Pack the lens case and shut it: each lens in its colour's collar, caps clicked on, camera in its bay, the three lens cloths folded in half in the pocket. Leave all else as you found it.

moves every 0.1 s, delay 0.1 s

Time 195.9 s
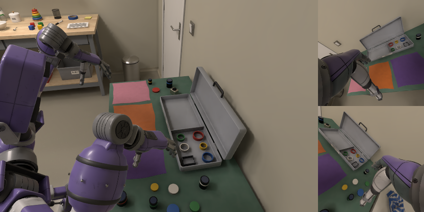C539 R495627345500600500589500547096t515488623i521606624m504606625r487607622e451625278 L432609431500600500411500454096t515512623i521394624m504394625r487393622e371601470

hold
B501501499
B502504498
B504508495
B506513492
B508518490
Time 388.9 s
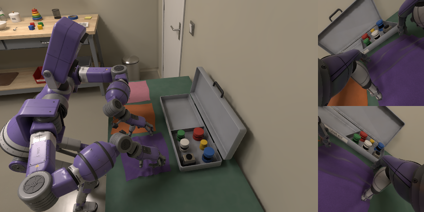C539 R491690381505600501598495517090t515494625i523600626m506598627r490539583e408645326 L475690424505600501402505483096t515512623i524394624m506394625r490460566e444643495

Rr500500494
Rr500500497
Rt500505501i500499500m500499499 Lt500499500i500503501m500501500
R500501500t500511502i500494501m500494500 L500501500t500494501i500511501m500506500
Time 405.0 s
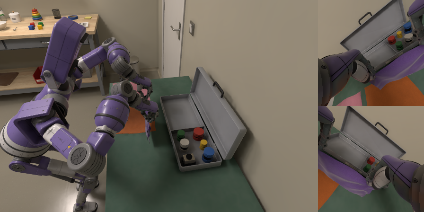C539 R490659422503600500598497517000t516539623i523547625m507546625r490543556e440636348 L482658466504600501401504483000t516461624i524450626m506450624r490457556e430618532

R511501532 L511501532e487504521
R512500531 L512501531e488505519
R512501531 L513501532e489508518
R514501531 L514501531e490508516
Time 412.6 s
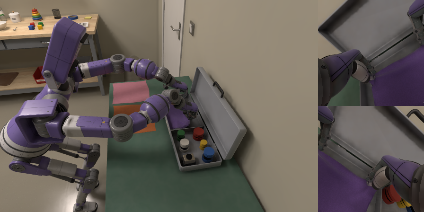C539 R545688454513599502598487517000t516539623i523547625m507546625r490543556e461648396 L537688499514599502402514483000t516461624i524450626m506450624r490457556e438641526

R503505501500500499500 L504505501500500499500
R504505501 L504505500
R504505500 L503505500
R504505500 L503505500
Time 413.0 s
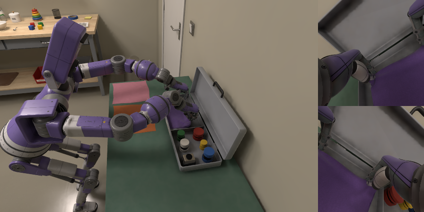C539 R546690455514599502597486517000t516539623i523547625m507546625r490543556e461649397 L539690499514599502402515483000t516461624i524450626m506450624r490457556e438642525

R503504501 L504505501
R503504501500500499500 L504505501500500499500
R504505501 L504505501
R504505500 L504505500
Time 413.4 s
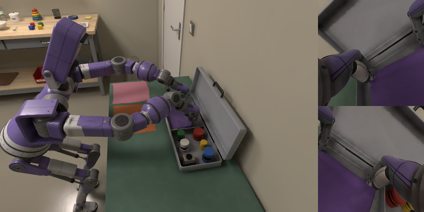C539 R548692455515599502597485517000t516539623i523547625m507546625r490543556e461650399 L540692500515599502403515483000t516461624i524450626m506450624r490457556e439644523

R504505501501500499500 L504504500
R503504500 L503504500501500499500
hold
hold
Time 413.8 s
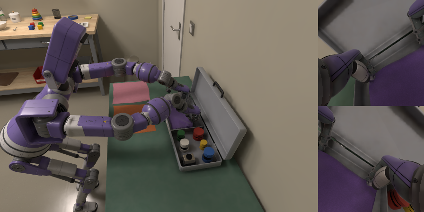C539 R549694455516599503597484517000t516539623i523547625m507546625r490543556e461651400 L542694500516599503403516483000t516461624i524450626m506450624r490457556e440645521

L500500501
hold
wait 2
Rt500508497i499496498
Rt500503499i501504501m500503499r500499503 Lt500496498i500500499m500498499r500501503
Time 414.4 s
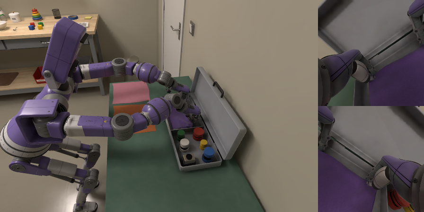C539 R549694455516599503597484517000t516539623i523547625m507546625r490543556e461651400 L542694500516599503403516483000t516461624i524450626m506450624r490457556e440645522

Rt499496500i501511501m500512500r500497507 Lt500504500i501489501m500491501r500502508
Rt500493501i501512501m501515502r500498506 Lt499507501i500486501m500489501r500501507
Ri500512500m500512501r500499506 Lt499508501i500490500m500491501r500501506
Ri500508500r500500505 Li500497499r500501504
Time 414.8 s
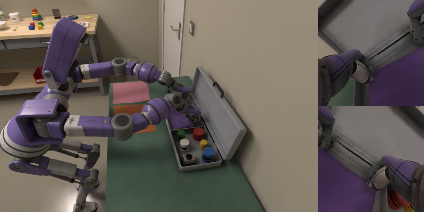C539 R549694455516599503597484517004t515536623i524554625m507556625r490540562e461651400 L542694500516599503403516483008t515464624i524441626m506442625r490459563e440645522

Rm499502500r500500503
hold
hold
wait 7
R500497500 L500497500
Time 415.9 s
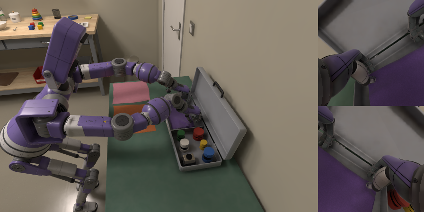C539 R549694455516599503597484517015t515532624i524562625m506562625r490540566e461651400 L542694500516599503403516483016t515469624i524438625m506437625r490460566e440645522

R500494500500500501500 L499494500499500501500
R499491500 L499491500
R498490500499500501500 L499490500500500501500
R498489500499500501500 L498489499500500501500
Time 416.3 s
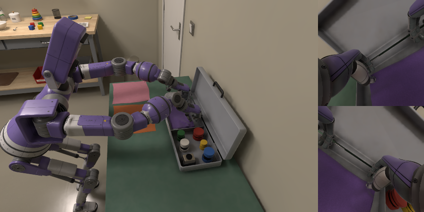C539 R549691455515599503597485517015t515532624i524562625m506562625r490540566e461650400 L541691500515599502403515483016t515469624i524438625m506437625r490460566e440644522

R499488500500500501500 L498488499500500502500
R499488500500500502500 L499488500
R499489500 L499489500
R499491500 L499491500499500501500
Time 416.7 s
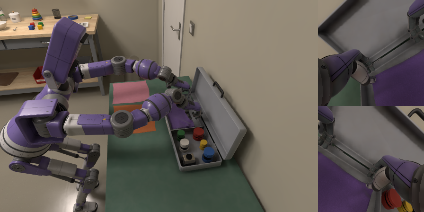C539 R548686455513599502598487517015t515532624i524562625m506562625r490540566e461647400 L541686500513599503402514483016t515469624i524438625m506437625r490460566e440642521

R499494500 L499494500
L500496500
R500499500 L500499500
hold
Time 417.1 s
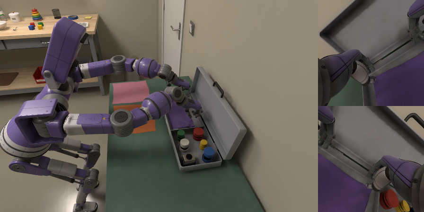C539 R548684455513599502598487517015t515532624i524562625m506562625r490540566e461646401 L540684500512599502402513483016t515469624i524438625m506437625r490460566e440641521

hold
hold
R494501499500500501500 L494501499
R488503498 L488503498500500501500
R481505496500500502500 L481504497e492496519
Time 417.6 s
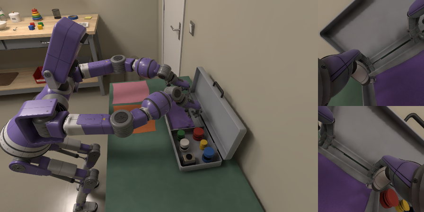C539 R547684455512599502598488517015t515532624i524562625m506562625r490540566e461646400 L539684499512599502402513483016t515469624i524438625m506437625r490460566e439641522

R477506496 L477505496500500502500e492495519
R476506496499500502500 L476506496500500502500e491497519
R477508496499500502500 L477508496500500503500e490499517
R481512496499500503500 L481513497
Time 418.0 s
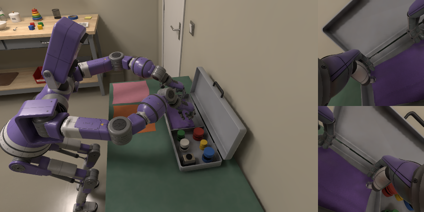C539 R537687453510599501598490517015t515532624i524562625m506562625r490540566e460647391 L530687498510599502402511483016t515469624i524438625m506437625r490460566e436639530

R485517497 L485517497499500502500
R490517499500500502500 L490518498499500502500
R495513499 L494513499
R498506500500500501500 L498506500500500501500
